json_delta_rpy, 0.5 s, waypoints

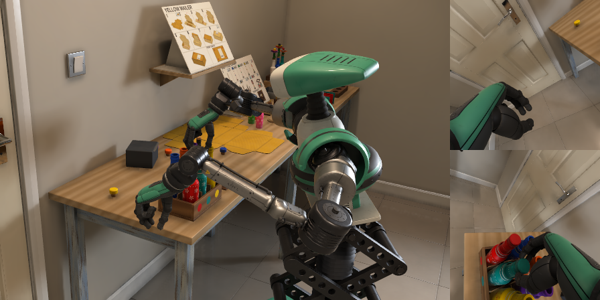R 454 -76 216, 0 0 -100, 94 34 0, 26, tips 15 25 124, 24 66 125, 6 67 125, -10 43 56, -22 42 51. L 552 379 192, 0 1 -100, -93 36 0, 13, tips 15 -33 124, 24 -61 125, 6 -61 125, -10 -40 66, -21 -40 59. Base. Camera 432 1471 822, -4 -93 -36, -100 2 5

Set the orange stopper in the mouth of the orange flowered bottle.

{"right": {"position": {"x": 3.3, "y": -12.0, "z": 14.2}, "rotation": {"roll": 0.0, "pitch": 0.1, "yaw": -0.2}, "grip": 0.48, "thumb": {"thumb_x": -0.1, "thumb_y": -9.0, "thumb_z": 0.0}, "index": {"index_x": 0.0, "index_y": 10.6, "index_z": 0.4}, "middle": {"middle_x": 0.0, "middle_y": 9.7, "middle_z": 0.0}, "ring": {"ring_x": 0.0, "ring_y": -1.5, "ring_z": 5.8}, "little": {"little_x": 0.5, "little_y": -1.6, "little_z": 4.8}}, "left": {"position": {"x": 0.2, "y": -0.1, "z": 0.3}, "thumb": {"thumb_x": 0.0, "thumb_y": 0.7, "thumb_z": -0.1}, "middle": {"middle_x": 0.0, "middle_y": -0.1, "middle_z": 0.1}, "ring": {"ring_x": -0.1, "ring_y": 0.0, "ring_z": -0.3}, "little": {"little_x": -0.2, "little_y": 0.0, "little_z": -0.2}}, "base": {"forward": 0.2, "left": 0.0, "turn_left": 0.0}}
